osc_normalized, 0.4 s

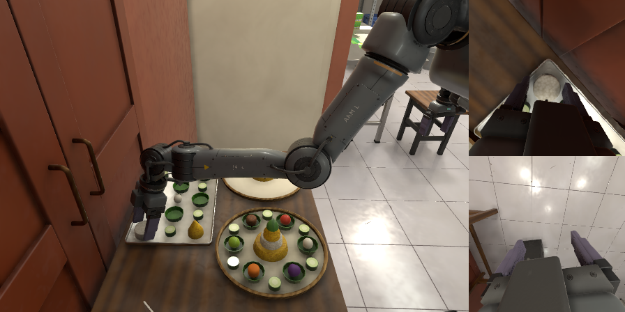R 418 -349 851, 0 0 -100, 0 -100 0, 94. L 168 809 835, -13 32 -94, 93 37 0, 68. Base. Camera -469 709 1462, 81 -20 -55, -24 -97 0

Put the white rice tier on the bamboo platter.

[0.000, 0.000, 0.000, 0.000, 0.000, 0.000, -1.00, 0.000, 0.000, -0.013, 0.000, 0.000, 0.000, -0.11, 0.000, 0.000, 0.000]
